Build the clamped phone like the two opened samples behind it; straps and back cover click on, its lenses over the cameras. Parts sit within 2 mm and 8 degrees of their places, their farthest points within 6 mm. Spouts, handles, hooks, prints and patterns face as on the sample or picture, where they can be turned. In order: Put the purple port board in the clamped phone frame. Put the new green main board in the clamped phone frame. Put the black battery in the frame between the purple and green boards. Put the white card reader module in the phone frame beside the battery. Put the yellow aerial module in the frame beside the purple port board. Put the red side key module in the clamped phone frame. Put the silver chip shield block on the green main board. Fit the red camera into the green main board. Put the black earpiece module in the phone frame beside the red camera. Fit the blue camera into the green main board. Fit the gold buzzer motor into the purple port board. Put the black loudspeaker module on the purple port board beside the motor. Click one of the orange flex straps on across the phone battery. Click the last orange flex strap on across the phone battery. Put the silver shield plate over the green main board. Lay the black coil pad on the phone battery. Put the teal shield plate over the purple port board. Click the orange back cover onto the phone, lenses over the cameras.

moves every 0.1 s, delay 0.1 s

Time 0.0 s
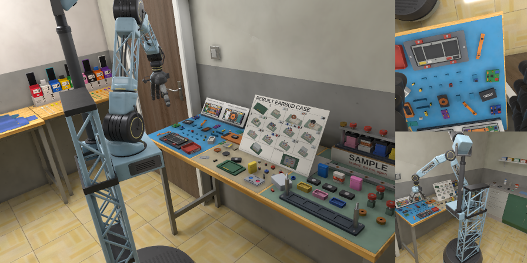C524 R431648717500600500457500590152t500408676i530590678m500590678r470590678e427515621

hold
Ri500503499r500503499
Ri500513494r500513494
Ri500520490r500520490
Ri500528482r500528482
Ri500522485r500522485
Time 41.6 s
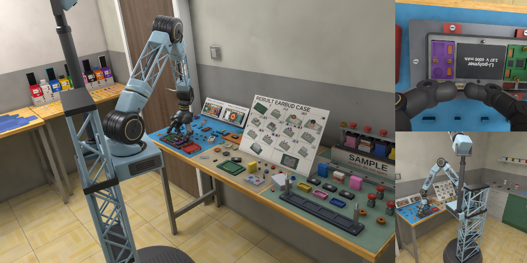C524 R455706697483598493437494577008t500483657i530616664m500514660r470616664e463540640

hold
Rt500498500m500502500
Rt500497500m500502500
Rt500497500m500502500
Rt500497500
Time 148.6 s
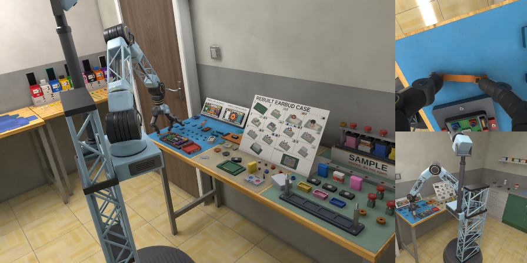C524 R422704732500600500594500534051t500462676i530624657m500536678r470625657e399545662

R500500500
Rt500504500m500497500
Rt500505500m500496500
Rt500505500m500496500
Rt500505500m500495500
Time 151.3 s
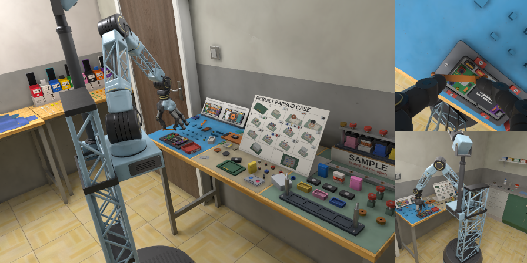C524 R435691715500600501597501474043t500466676i530605671m500533678r470605671e398533650

R522501470500531500500e500496496
R520502473500528500500e500498497
R514507480500521500500e501502502
R509511488499513499500e502505506
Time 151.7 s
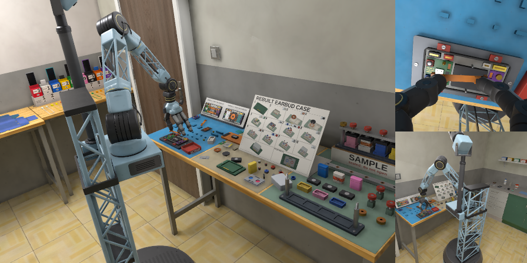C524 R445692702499600501572501431043t500466676i530605671m500533678r470605671e398531648

R505512494e502506507
R502508498e501505506
R500504499500500500500e500503503
hold
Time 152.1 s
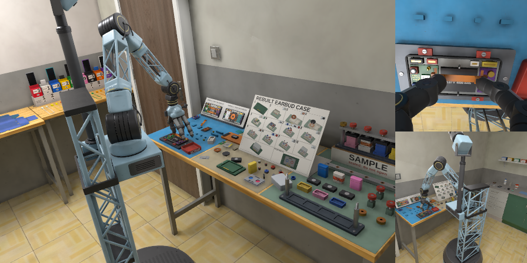C524 R448696698500600500563500423043t500466676i530605671m500533678r470605671e399533650

R500500500
hold
hold
R500502500
R500505501
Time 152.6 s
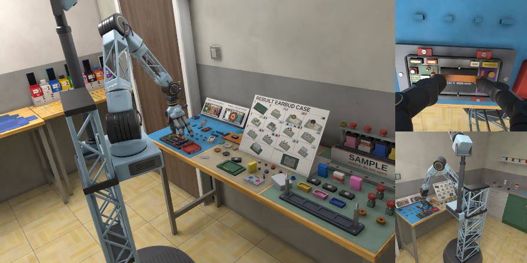C524 R448696698500600501563500422043t500466676i530605671m500533678r470605671e399533651

R500507501
R501506501501500500500
R501504500
R500503499
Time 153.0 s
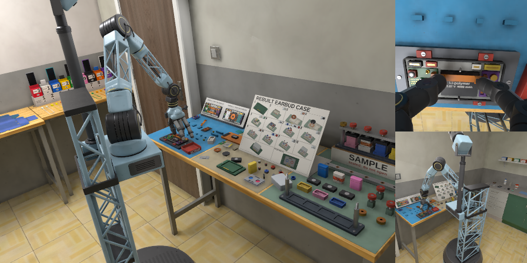C524 R448698699500600501563501422043t500466676i530605671m500533678r470605671e400535652

R499503499
R499503500
R500502500
R500502500
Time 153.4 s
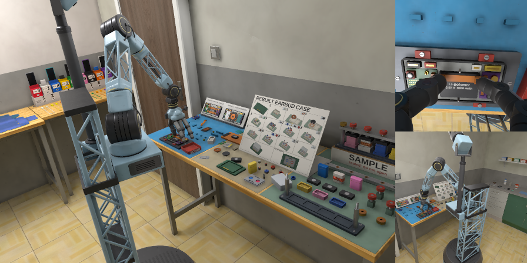C524 R448699699500600501563501422043t500466676i530605671m500533678r470605671e401535653

hold
R500503500
hold
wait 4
R500500500
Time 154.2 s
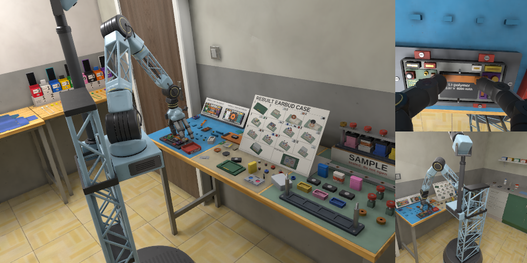C524 R448700699500600501563501422043t500467676i530605671m500533678r470605671e401535653

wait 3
Rt500503499i500501499m500494499r500501499
Rt500501499i500508495m500497499r500508495
R500501500t500497500i500515490m500501500r500515490
Rt500496500i500516489m500502500r500516489
Rt500495500i500512490r500513490
